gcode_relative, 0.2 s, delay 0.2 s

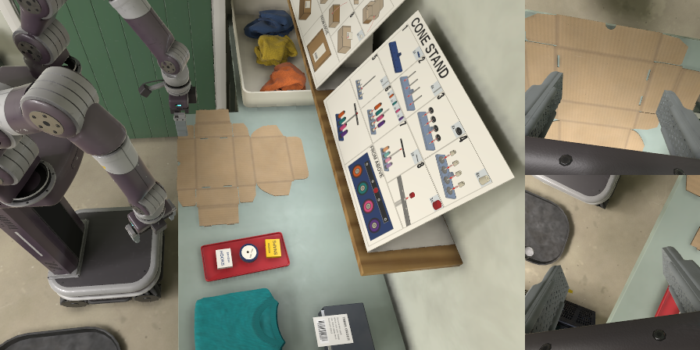R 329 -246 141, -12 17 -98, 82 57 0, 94. L 409 60 216, 0 0 -100, 0 100 0, 94. Base. Camera 509 -706 1075, 11 54 -83, 99 -10 7

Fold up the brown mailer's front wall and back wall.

T1 G91 G1 X23.6 Y39.5 Z-7.2 A-3.4 B-3.2 C8.5 S54.0
T2 G91 G1 X26.8 Y-0.8 Z-16.1 A-2.1 B-2.0 C-11.0 S59.0
